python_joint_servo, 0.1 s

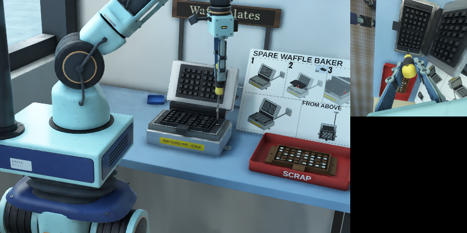R joints 64 44 59 92 -44 66 -108, 513 -245 258, 3 -6 -100, 92 39 0, 31. Torso joints 426. Base. Camera -936 -456 713, 90 22 -39, 25 -97 4
arm.servo_j([1.125, 0.775, 1.031, 1.598, -0.773, 1.157, -1.885])
arm.gripper.move(0.031)
torso.move(0.426)
base.move(0.000, 0.000, 0.000)

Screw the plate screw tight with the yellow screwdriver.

arm.servo_j([1.119, 0.783, 1.021, 1.598, -0.779, 1.150, -1.883])
arm.gripper.move(0.021)
